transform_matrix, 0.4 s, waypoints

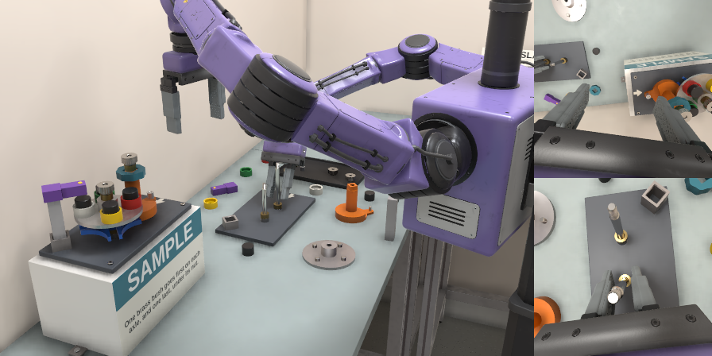R 507 61 52, -15 44 -89, 94 33 0, 26. L 451 351 324, -1 0 -100, 0 100 0, 94. Base. Camera -310 1026 653, 60 -69 -41, -75 -66 -1
right matrix: -0.295 0.943 -0.154 0.507 0.835 0.333 0.437 0.061 0.464 0.001 -0.886 0.052; gripper: 0.026
left matrix: -1.000 0.000 -0.005 0.451 0.000 1.000 0.001 0.351 0.005 0.001 -1.000 0.324; gripper: 0.094
base: 0.000 0.000 0.000

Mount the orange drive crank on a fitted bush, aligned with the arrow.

right matrix: -0.345 0.924 -0.162 0.495 0.831 0.381 0.405 0.054 0.436 0.005 -0.900 0.154
left matrix: -1.000 0.000 -0.005 0.450 0.000 1.000 0.001 0.351 0.005 0.001 -1.000 0.324
